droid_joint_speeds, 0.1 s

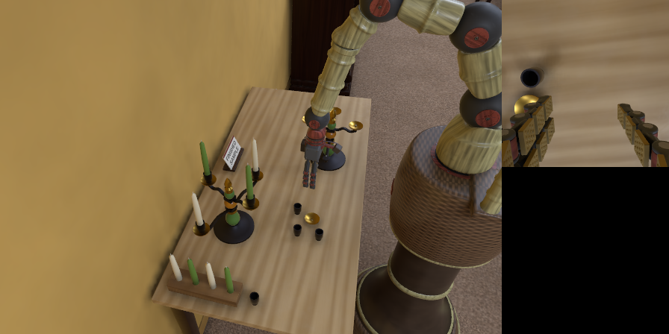R joints 1 24 43 100 -1 13 0, 486 -4 132, 0 0 -100, 0 -100 0, 73. Torso joints 419. Base. Camera 301 1000 1177, 28 -66 -70, -94 -35 -5

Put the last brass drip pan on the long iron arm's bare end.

[-0.45, 0.19, 0.14, -0.05, -0.12, -0.32, 0.47, 0.45, 0.000, 0.000, 0.000, 0.00]
